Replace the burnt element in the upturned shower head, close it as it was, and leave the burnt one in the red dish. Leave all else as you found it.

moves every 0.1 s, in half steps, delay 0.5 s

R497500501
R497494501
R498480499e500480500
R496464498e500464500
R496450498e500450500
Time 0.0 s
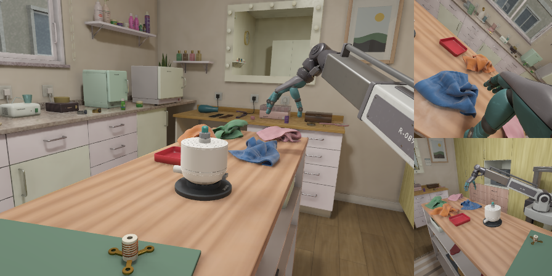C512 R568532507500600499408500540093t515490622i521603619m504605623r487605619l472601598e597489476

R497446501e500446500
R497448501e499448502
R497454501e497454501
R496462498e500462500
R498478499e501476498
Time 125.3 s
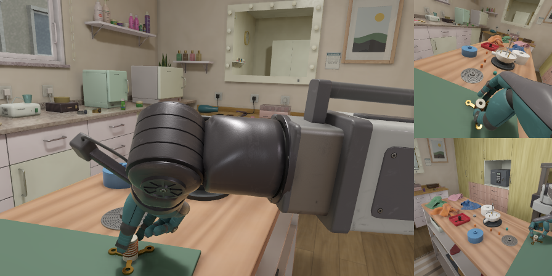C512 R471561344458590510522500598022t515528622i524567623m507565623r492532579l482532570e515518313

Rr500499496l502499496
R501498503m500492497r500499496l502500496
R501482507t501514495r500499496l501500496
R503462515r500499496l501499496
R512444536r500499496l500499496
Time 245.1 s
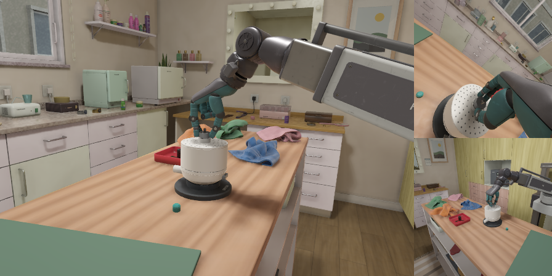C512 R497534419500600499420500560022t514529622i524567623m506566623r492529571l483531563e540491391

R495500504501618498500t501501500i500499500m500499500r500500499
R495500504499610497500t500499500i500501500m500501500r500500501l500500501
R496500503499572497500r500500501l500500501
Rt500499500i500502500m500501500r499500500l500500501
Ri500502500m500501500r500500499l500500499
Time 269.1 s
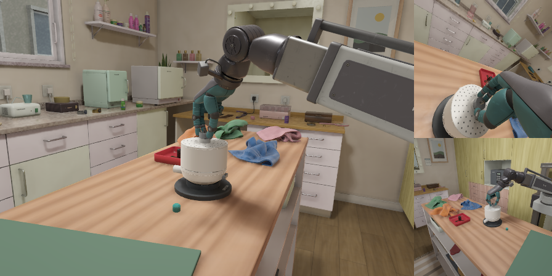C512 R497534419499600500447499585022t514529622i524566623m506565622r492529565l482531558e534491382

R497500501498580499500t503505499r499500500l501500502
R496500503500564500500t503504499m500499499r499500502l501500504
Rm500497499r499500503
R497500501501506498500t504510498i499497500m500495499r500500502
Rt505517494i499494499m500492497r500500499l501501501
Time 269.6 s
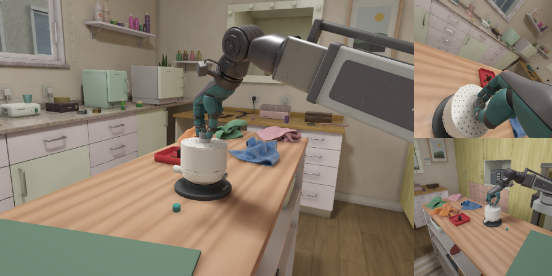C512 R497534419499600500451500587021t515529622i524566623m506565623r492530567l483531560e534491382

Rt506522492i499491498m500490496r500499496l501500498
Rt506519493i499492498m500491496l501500497
Rt506516495i499494499m499493498r500499496l501500497
Rt506514495i499495499m499494498r500500496l501500497
Rt506514496r500500496
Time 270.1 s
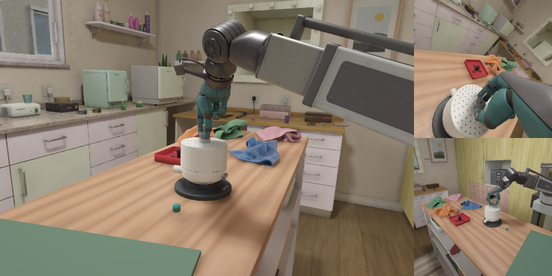C512 R497534419500600500485500599022t513529622i523566623m506565623r492530571l483531563e525491378

Rt506512496i499495499m500495498
Rt504509498i500497500m500496499l500500499
Rt501503500i500499500m500499500r500500501l500500501
R496498503t500500499i500501500m500501500
Rt500500499
Rt501500500i500501500m500501500
Rt501500500i500502500m500501500
Rt501498500i500503500m500503500
Rt502493500i500507500m500507500r500500503l500500502
Rt502492500i500507500m500507500l501499505
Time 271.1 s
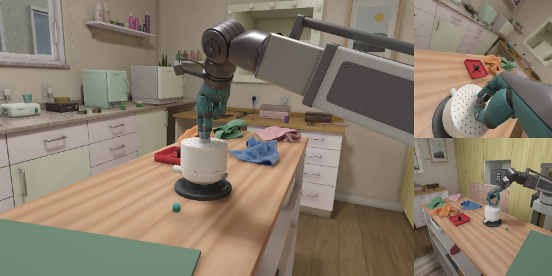C512 R497534419500600500485500599023t513528622i524566623m505566623r492529566l482530558e525491378

Rt501495500i500504500r499502509l500501508
Rm501502500l500501505
R500498500m501501500r499502506l500501504
R500486500l500501502
R499474502r500501502l500502505
R499470502t501501500r500500502
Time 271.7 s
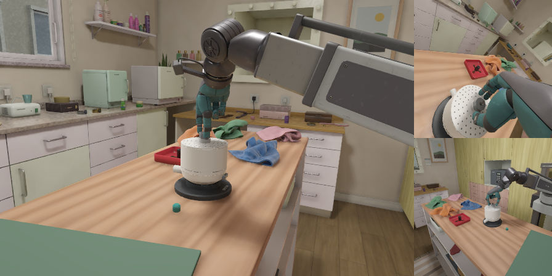C512 R497534419500600500485500599038t514521622i523574623m506573623r492529569l483530561e525491378

R499474502l500501502
R500484500l500500502
R499492502
hold
hold
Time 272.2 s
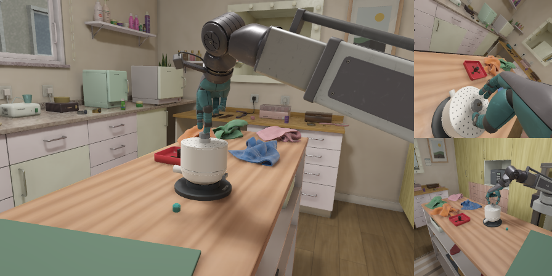C512 R497530419500600500485500599040t514520622i523574623m506575623r491531577l482532568e525488378

hold
Rt500499500i500502500
Rt500493501i499509500m499492497
Rt500482502i496519499m498479489
Rt500474500i494524496m499471477
Rt500476499i494520496m501471469
Ri495512496m502481475
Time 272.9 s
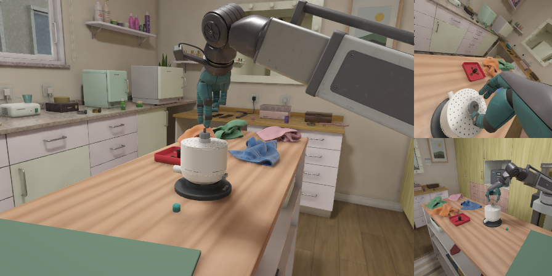C512 R497527419500600500485500599039t515520622i523574623m507575623r491531579l482532570e525485378

Rm501491486
Rm500497494
hold
R498490499
R497474496
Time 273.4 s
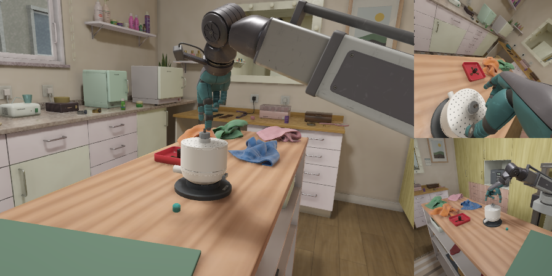C512 R497527419500600500485500599062t515494623i517600620m506542597r491531579l482532570e525485378

R489462478500502500500t500504500i500497501
R479458450499506502500t500507500i500494502
R468476428499510502500t500510500i500491503
R461504416500510500500t500511500i500490503
R463538417498510499500t500510497i500490499
R468564428498510499500t500511490i500489492
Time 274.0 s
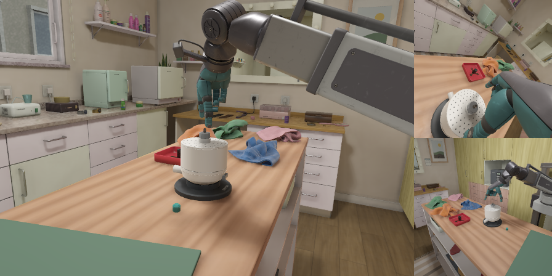C512 R497525418500600500485500599065t515490622i515604618m506536587r491531579l482532570e525483378

R473582445498508499500t500510487i500489486
R478592456t500509488i501490485
R485598469500504500500t501509491i501490490
R490602481t502509494i502491496
R492600489t501505497i501497499
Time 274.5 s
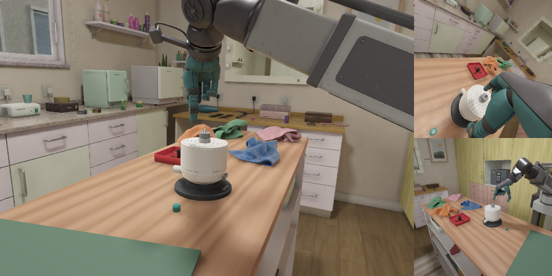C512 R490522400499600501493499600046t515503622i515592622m506536587r491531579l482532570e517481363

R495594493497500501500t500504498i500497500
R497576496t500502500i500497499r500500499
R497552501t500506499i501493498m500499497r500499497l501500498
R499532502t500501500i500499500m501500500r500500499l500501500
R501518503t500504499i500496499m500500499r500500498l500500499
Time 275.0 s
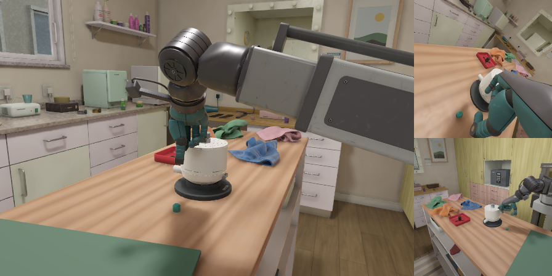C512 R485546389500600501498499600022t516519606i517575605m506536587r491531579l482532570e513501353

R501508503t500499500i499502501m500501502r500501501l500500502
hold
hold
Ri500501500
hold
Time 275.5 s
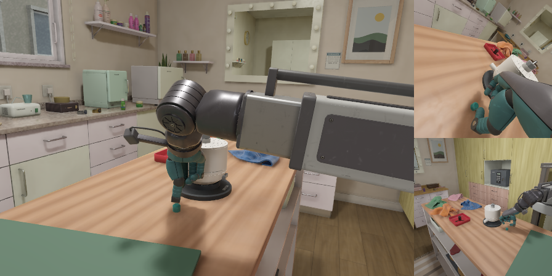C512 R484564388500600500498500600013t517525604i518569604m506536585r491531577l482532569e512515352

hold
R498514499
R497528496t500502500i500498500
R496534498t501505500i501495500
R498528499
R499518502i500495500
R499510502t500502500i500495500
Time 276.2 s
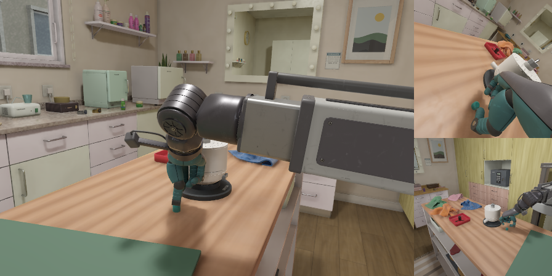C512 R484565388500600500498500600015t517524604i517571605m506537587r491532579l482532571e513516352

R499506502i500495499
Rt500502500i501495499
Rt500503500i501495499
Rt500504500i501495499
Ri500498500
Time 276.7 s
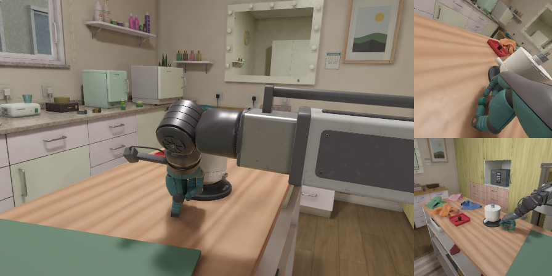C512 R484571387500600500498500600008t518528604i518567605m506537587r491532579l482532571e512521352

Rt500501498i500498498m500499499r500499498l500500499
Rt501503497i501496497m500498496r500499496l501500497
Rt501505496i501494496l502499496
R499498502t501504498m500498496r500499496l502499496
R501482503t500504498m500498496r500499496l502499496
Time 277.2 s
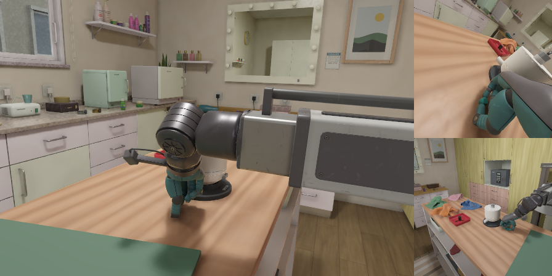C512 R484572387500600500498500600002t517531605i519560605m506537587r491532579l482532571e512522352

R503462504500498500500i501495498m500498496r500499496l501499496
R505436512500492500500t499503498m500499496r500499496l501499496
R507416522500486500500t499502498m500499496r500499496l501500496
R513408534500478500500m500499496r500499496
R518408542500470500500m500499496r500499496
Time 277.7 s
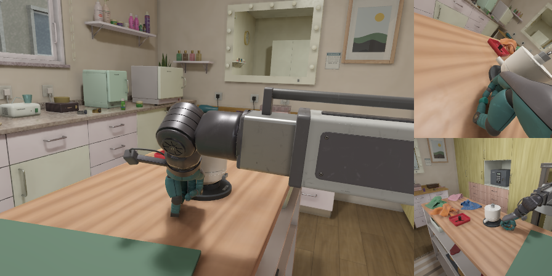C512 R484572387500600500498500600000t518533604i519559604m506535583r492531575l483531567e512522352

R520414547500464500500m500500497r500499496l500501499
R520424552500462500500t500501499m500500497
R520432552502462501500r500500497
R520438552502464501500
R520446552500464500500i501495498
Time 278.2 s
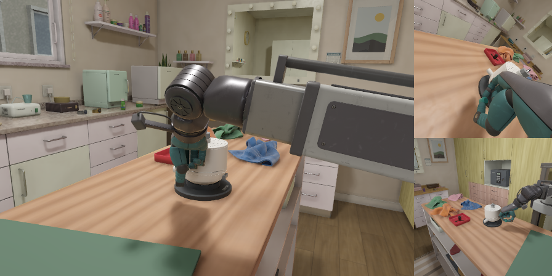C512 R486555391500600500488500599000t518534604i519560604m507533577r492529570l484530561e516508355

R520452552500462500500
R520458552500462500500
R521466550500464500500
R518482546502468501500
R515502540502472501500
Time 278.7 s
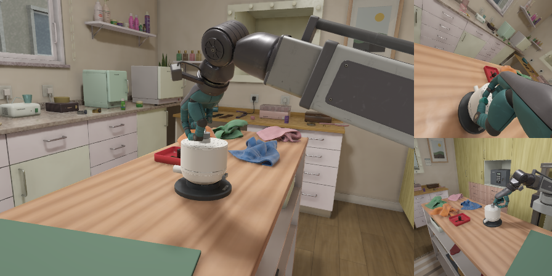C512 R491535404499600500457500590000t518533604i519560604m507532573r492529567l483531559e527492368

R507522524500482500500
R501530510
R499524502
R498514499
hold
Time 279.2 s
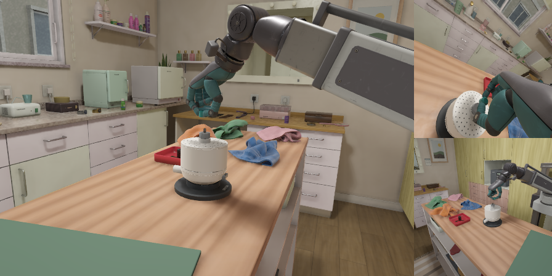C512 R496525416499600500430500572000t518533604i519560605m507532573r492529567l483531559e537484384

hold
hold
hold
hold
hold
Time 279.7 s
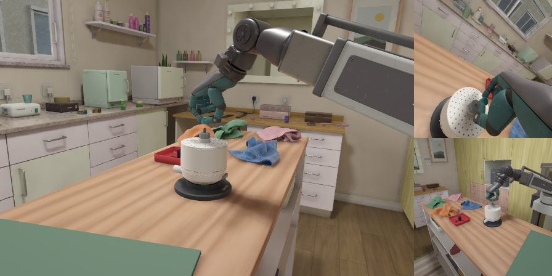C512 R497530419499600499425500566000t518533604i519560605m507532573r492529567l483531559e539488388

hold
R499502502499500497500
R499504502497500496500
R498506499495500497500
R498508499495500497500
R500514500
R499518502
R499518502
R497512501
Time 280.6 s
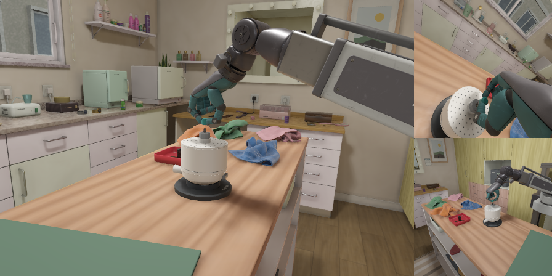C512 R497531419500600499425501566000t518533604i519560605m507532573r492529567l483531559e538488388

hold
R499502502
hold
hold
Rt500501499i500496498m500500501
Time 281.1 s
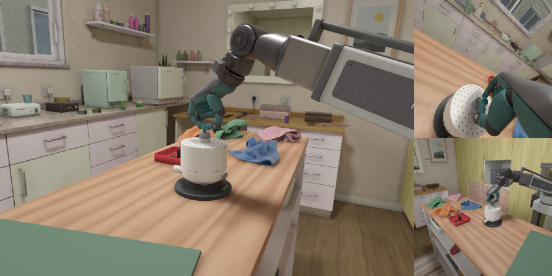C512 R497534419501600496425503566000t518533604i519560605m507532573r492529567l483531559e538490389

Ri500499499m500500501r500500499
Rt500499500i500501500m500500499r500500501l499500500
Rm500500499r499500500l500500499
Rt500499500i500501500r500500499l501500500
Rt500498500r500500499l501500500
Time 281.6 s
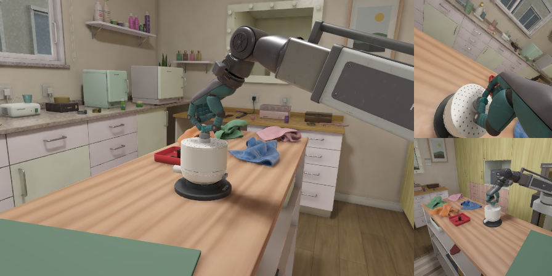C512 R497535419501600497425503566000t518533604i519560605m507532573r492529567l483531559e538491389

Rt500496501i500503501
Rt499494500i499506501m500501505r500500503l500500504
Rt499496499m500502509r499502505l499500506
Rt499500499i499503500m500503509r499501506l499500505
Rm500503508r499502505l500499506
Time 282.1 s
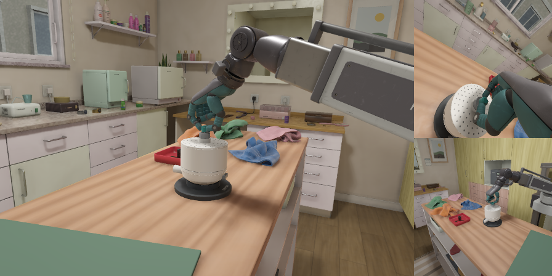C512 R497535419501600497425503566000t518532604i519561605m507532573r492529567l483531558e538491389

R499492502t500502500m500501505r500501503l500500505
R500484500504500502500i500498499m500501505r500501505l500502507
R500480500505500503500t500505500i500495499
R500484500505500503500
R501490503i501495499
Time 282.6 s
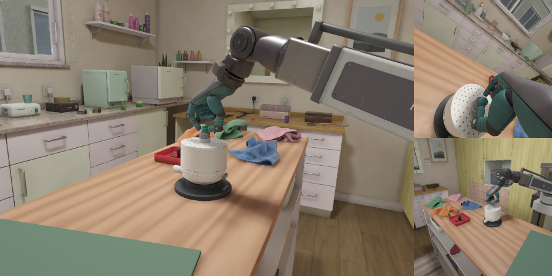C512 R497535419501600497425503566009t517527604i518567606m507534580r491530572l482531563e538491389

hold
R499500502t500501500
Rt500501500i500497500
Rt500502500i500496499
Rt500503500i500496499
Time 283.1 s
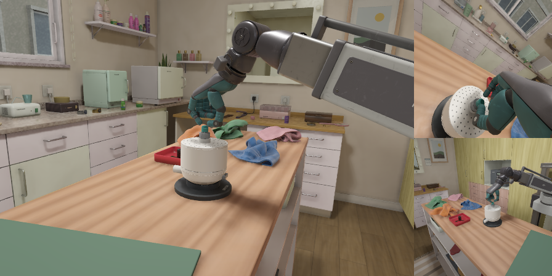C512 R497531419500600499425500566003t517532604i518564605m507536587r491531578l482532570e538489388

Rt501504500i501495499
Rt501504500i501496499
Rt500503500i500496499
Rt500503500i500498499
Rt500503500
R499502502t500503500
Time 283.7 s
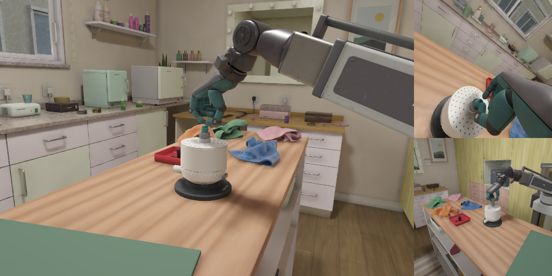C512 R498531419500600500425500566000t517535604i519558604m507536587r491531579l482532570e539488388

R499508502
R499514502t500503500i500499500
R497518501t500503499
R497522501t500499499i500498499m500500499r500500499
R496528503t501502498i501495497m500499497r500499497l501499498
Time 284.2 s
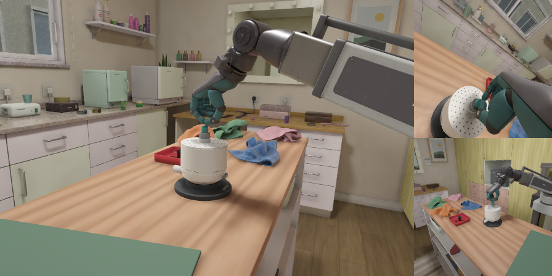C512 R498531419500600500425500566000t518540605i520553603m507536587r491531579l482532570e539488388

R498530504t501505497i501493496m500498496r500499496l501499496
Rm500498496r500499496l502499496
R498524504501500498500m500498496r500499496l502499496
Rt501505501i499496500m500498496r500499496l502500496
Ri499497500m500499496r500499496l501499496
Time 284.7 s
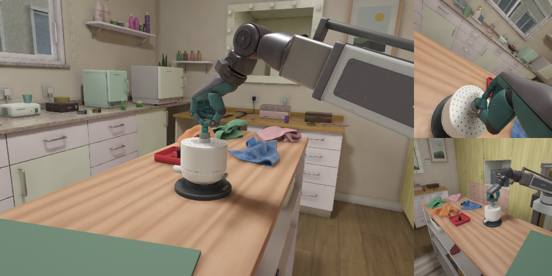C512 R498533419499600500425499566000t517542602i520553601m507536587r491531579l482532570e539490388

Rm500499496r500499496l501499496
R497512505t501503502i499498501m500499496r500499496l500499496
R497502505m500499496l500500498
R498492504t501499503i499501502m500500501r500500499l500501501
R499488502t500494503i498509504m500503507r500502505l500501505
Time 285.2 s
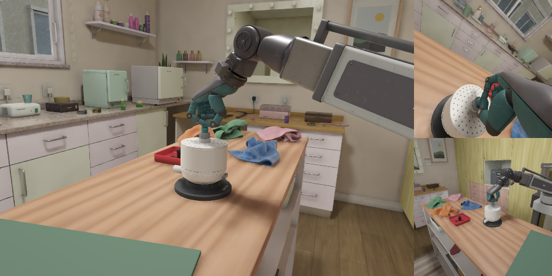C512 R498534419499600501425499566000t517542599i522550599m507533580r492530573l484531564e539491388

R499488502t500489503i497514504m500503509r500502506l499502509
R500492500t500490502i498513503m499503508r500501505
R499496502t500492501i498508501m500501503r500501503
R499500502m500501502r500501502
R499510502m500501502l500501502
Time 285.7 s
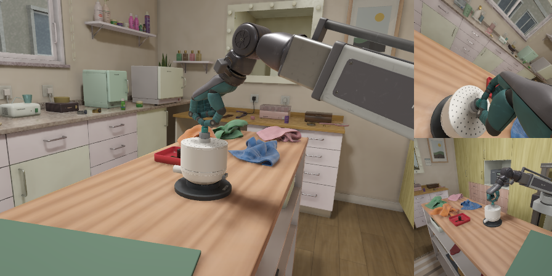C512 R497532419500600500425500566000t517540602i520552602m507532577r492529570l484530560e538490388

R499520502l500501502
R497524501
R497520501
R499514502l500500501
R499506502
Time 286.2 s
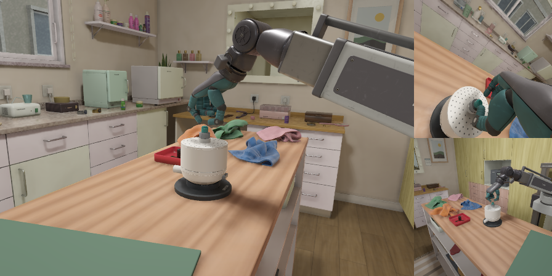C512 R497531419500600500425500566007t517528604i518566605m507535586r492531577l482532568e539488388

hold
Rt500502500i500499500
Rt501505500i501495500
hold
Rt500504500i500495499
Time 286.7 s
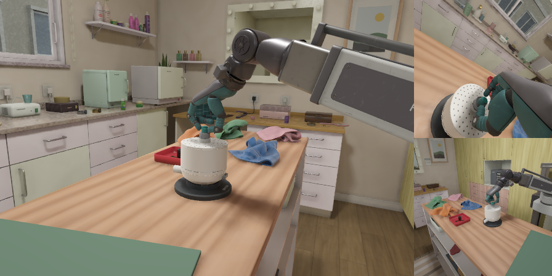C512 R497535419500600500425500566008t517528604i518567605m506536587r492531578l482533570e539492387

Rt500498500i501495499
Ri501495499
Rt500499499i500499499m500500499
Rt500503498i500498498m500499497r500499496l501499498
R500500500t500502499m500498496l501499496
R500498500t500503499m500498496r500499496
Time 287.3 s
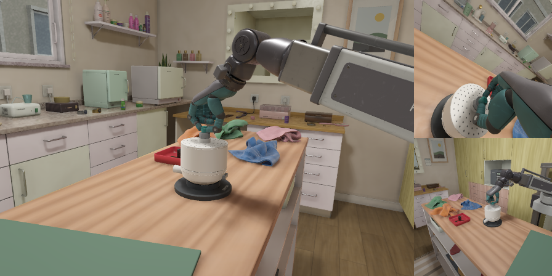C512 R497535419500600500425499566002t517532605i518561605m506536587r492531578l482533570e539492387

Ri500497499m500499496r500499496l501500497
Rr500499496l501500498
Rm500500497r500499496l501500498
Rt500501499m500500497
hold
hold
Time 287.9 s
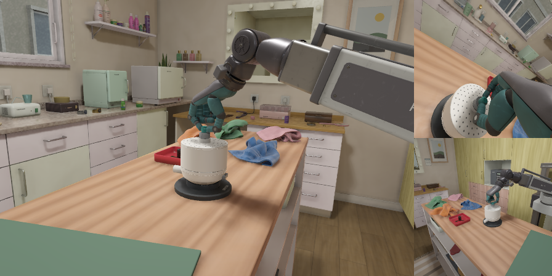C512 R497535419500600500425500566000t518532604i519560604m506534583r492530574l482531566e539492387

Ri500498499r500500499
R499502502t499500500i500501500m500500501r500500501
Rt500499500r500500501
Ri500501500r499500500
Rt500498500i500501500r500500499
Rt500498500i500501500
Rt499494500i499505500r500500499l500500501
Rt500492501i499509501m500501503r500501503l499500502
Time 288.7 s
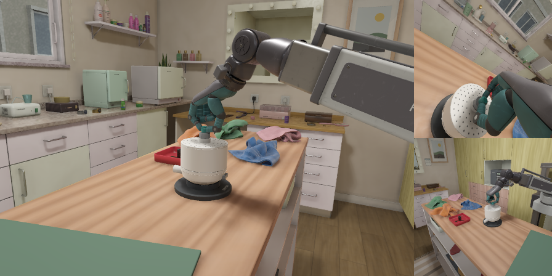C512 R497535419500600500425500566000t518532604i518561605m507534579r492530572l483531564e539492387

Ri499509500m500501505r499501503l500500504
Rt500497500m500501505l500500504
R497496501m500501503r499501503l500501502
R500478500m500501503r500501503l500501502
R504458497l500501502
R517436486l500501502
R531424471l500500502
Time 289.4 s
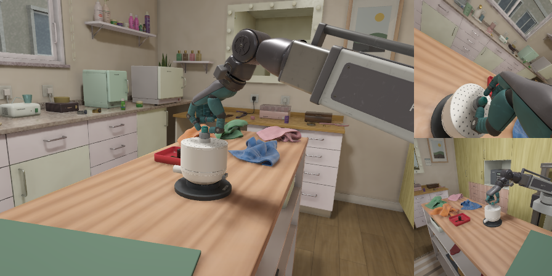C512 R497535419500600500425500566013t517524605i518570605m507535582r492530574l482531565e539492387

R550430454l500500502
R558446447
R551462455
R535476469
R520486484
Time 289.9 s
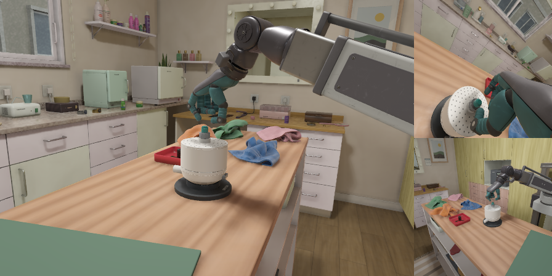C512 R499527418500600500425499566016t517523604i517572605m507536587r492531578l482532569e540486386

R508494493
hold
R500500500
hold
hold
